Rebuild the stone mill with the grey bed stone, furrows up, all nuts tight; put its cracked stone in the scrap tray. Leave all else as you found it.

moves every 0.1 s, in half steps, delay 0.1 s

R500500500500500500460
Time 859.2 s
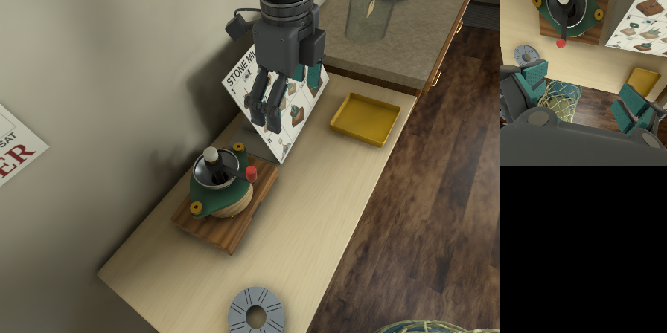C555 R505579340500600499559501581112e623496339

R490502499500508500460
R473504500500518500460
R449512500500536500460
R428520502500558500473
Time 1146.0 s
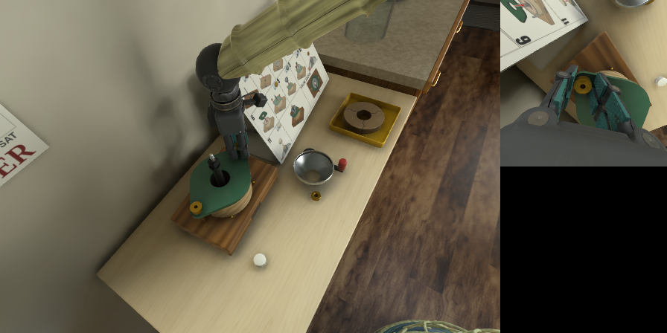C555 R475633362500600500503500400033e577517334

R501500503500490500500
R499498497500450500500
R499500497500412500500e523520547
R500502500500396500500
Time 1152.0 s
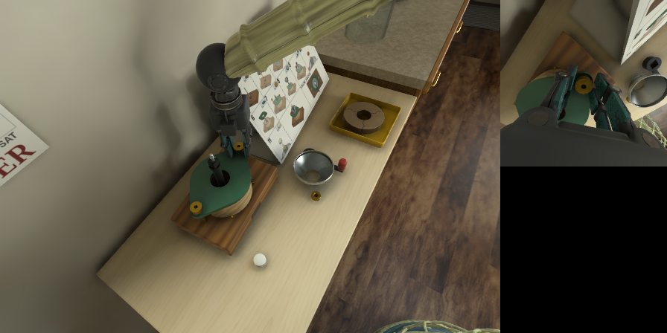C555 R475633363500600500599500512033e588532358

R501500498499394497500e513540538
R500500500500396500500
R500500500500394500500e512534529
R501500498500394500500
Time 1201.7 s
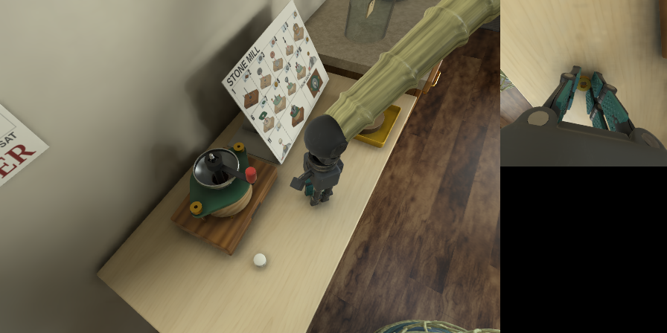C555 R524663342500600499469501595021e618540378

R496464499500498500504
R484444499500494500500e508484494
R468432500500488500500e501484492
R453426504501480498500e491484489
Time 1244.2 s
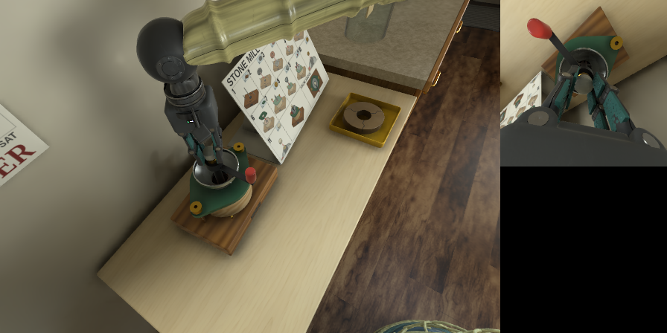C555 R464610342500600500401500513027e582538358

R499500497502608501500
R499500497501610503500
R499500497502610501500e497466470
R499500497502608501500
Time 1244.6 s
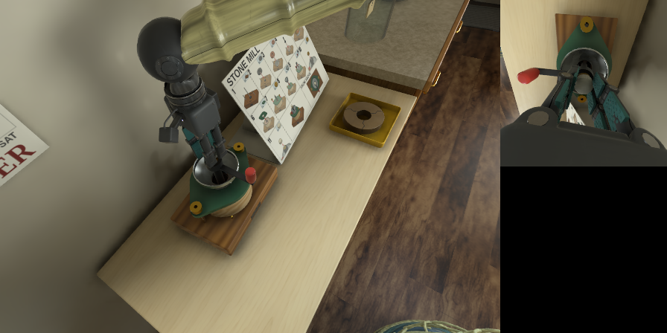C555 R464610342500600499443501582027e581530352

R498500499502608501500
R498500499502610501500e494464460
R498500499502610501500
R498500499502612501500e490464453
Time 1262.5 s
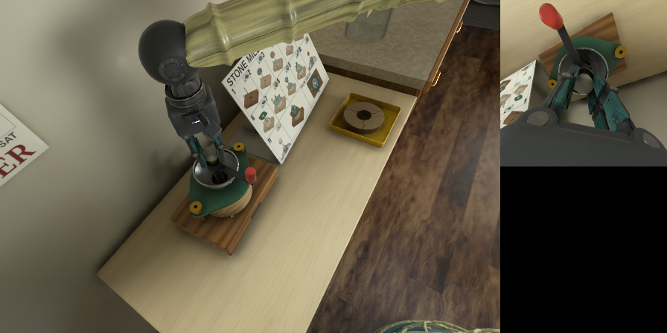C555 R464611343500600500401500490027e582542361

R499498497502606501500e497466476
R499498497502608501500
R499498497502608501500e496468473
R499498497502606501500
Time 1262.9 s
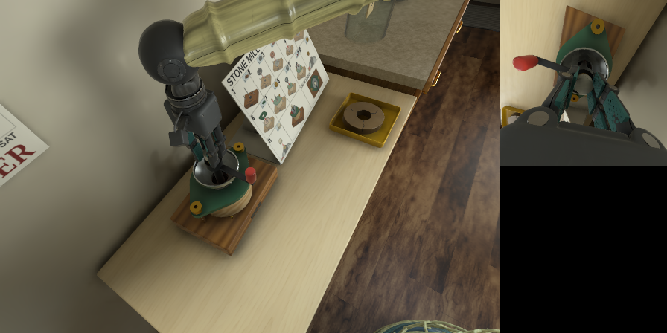C555 R464611342500600500424500565027e582534356

R497498497502606501500
R497498497502608501500e497464465
R497498497501610503500
R496498499501610503500e494464460
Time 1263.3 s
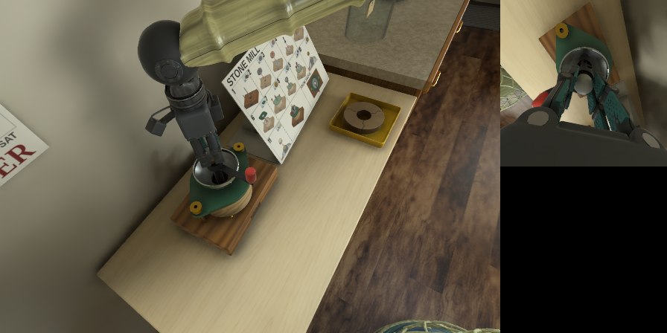C555 R464611342501600499495501600027e581527348

R496498499502612501500
R496498499502612501500e490464453
R496498499502600501500
R498498499502578501500
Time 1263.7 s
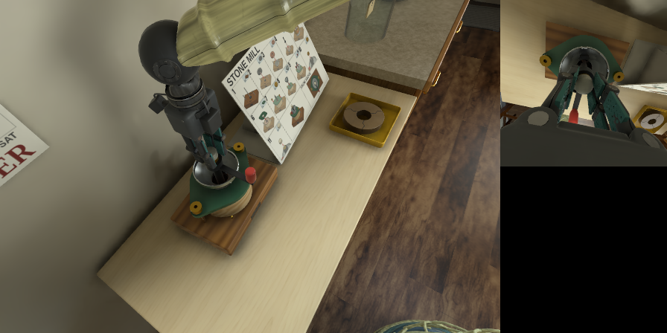C555 R464611342500600499571501570027e579519339

R498498499502562501500e493480470
R498498499503556499500
R498498499503554499500
R498498499502554501500e492486472
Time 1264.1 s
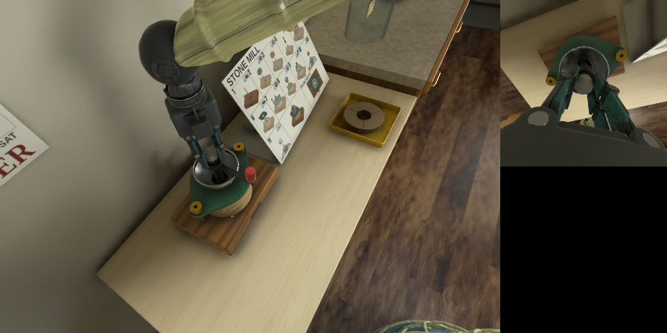C555 R464611342500600499596500529027e578515332

R498498499502554501500
R498498499503554499500
R498498499503556499500e489488469
R498498499502556501500
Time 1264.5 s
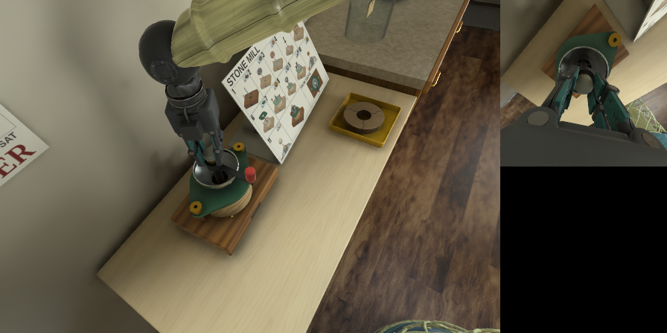C555 R464611342500600500599500489027e576513326

R500498500500548500500
R500500500500494500500
hold
R500500500500488500500
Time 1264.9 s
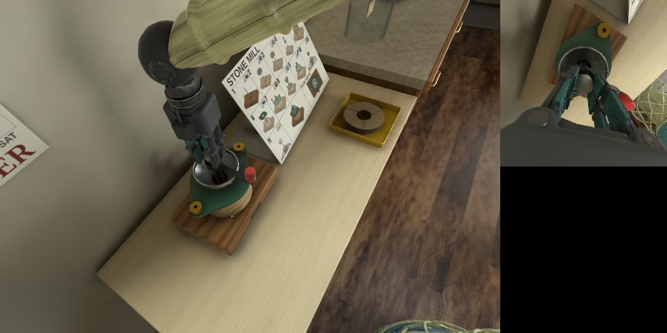C555 R464611342500600500597500474027e575512325

hold
hold
R500500500500514500500
R500500500502530501500e496494486
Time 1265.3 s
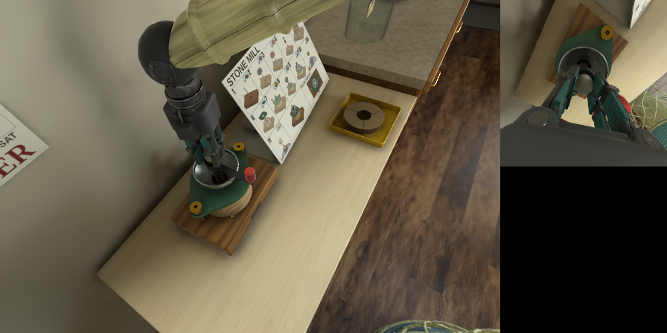C555 R464611342500600499597500474027e575512324

R500500500502538501500
R500500500502538501500
R500500500502528501500
hold
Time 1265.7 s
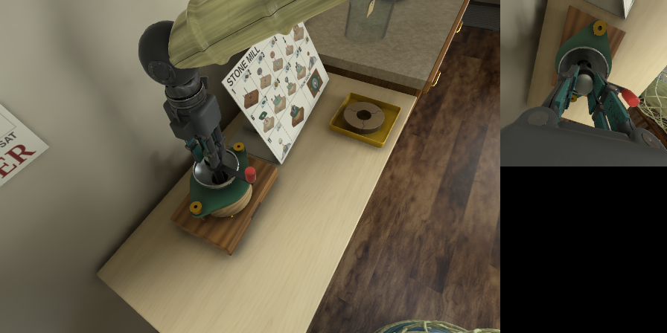C555 R464611342500600500588500452027e574510321

R501500498500506500500
hold
R500500500500504500512
hold
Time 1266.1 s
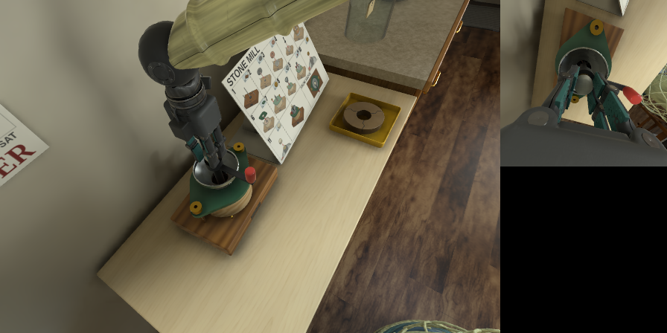C555 R464611342500600500587500450028e574510320

hold
hold
R501496498
R501482498
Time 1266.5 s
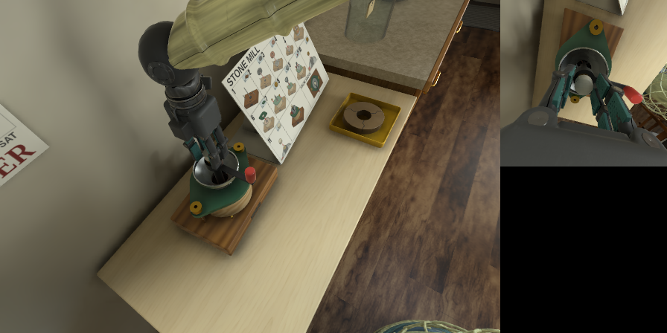C555 R464611342500600500586500449039e574510320

R501468498500500500540
R503454499500496500540
R505444497500490500540
R515428492500470500540e536480512
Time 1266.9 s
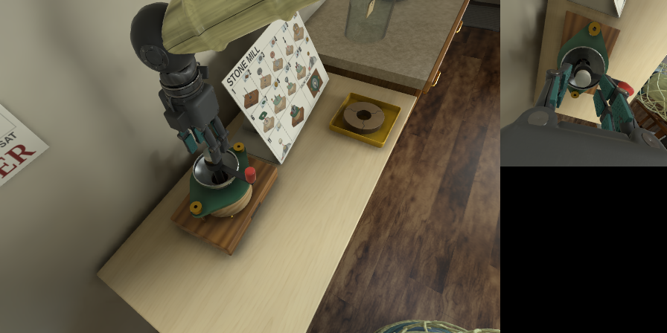C555 R464602342500600500588500452075e577507319

R529420488500450500500
R542424486498442499500
R545432483499448497500
R535448484501466498500
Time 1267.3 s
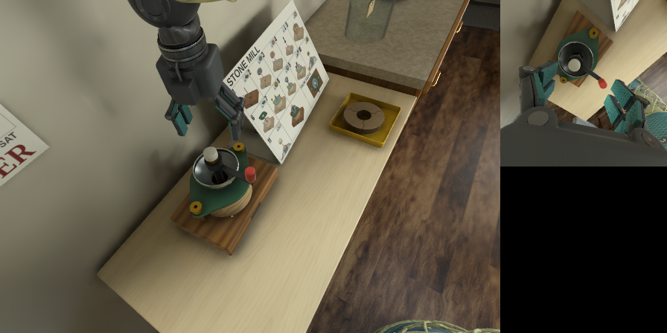C555 R472585339500600500599500490091e589501323

R523462488500484500500
R510480495e515494505
Re502502507
hold
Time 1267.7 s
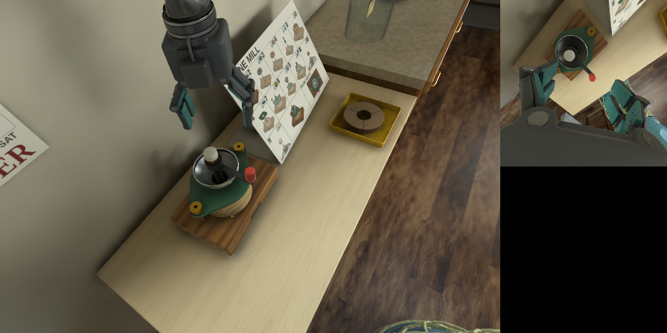C555 R476580338499600500600501497091e593499324

hold
hold
hold
hold
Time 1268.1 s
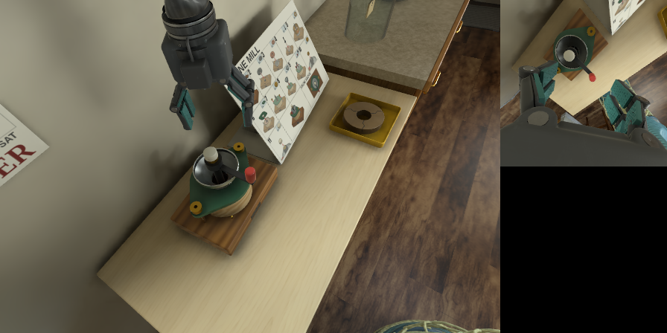C555 R475580337500600500600500497091e593499324

hold
hold
R501498498
hold
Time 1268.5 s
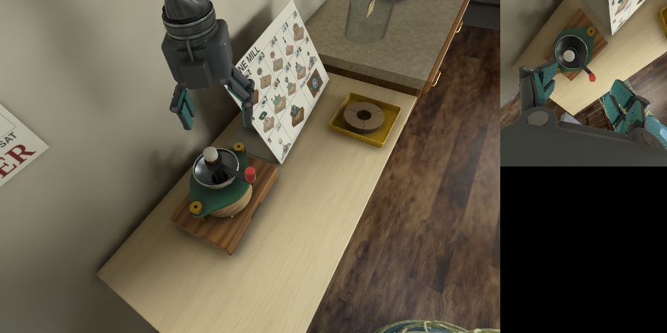C555 R475580337500600500600500497091e593499324

hold
hold
hold
hold
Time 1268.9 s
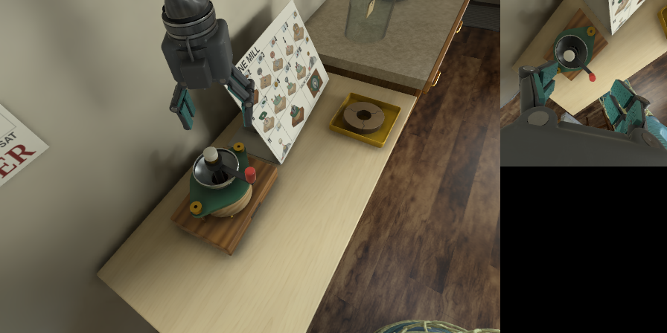C555 R475580337500600500600500497091e593499324

done
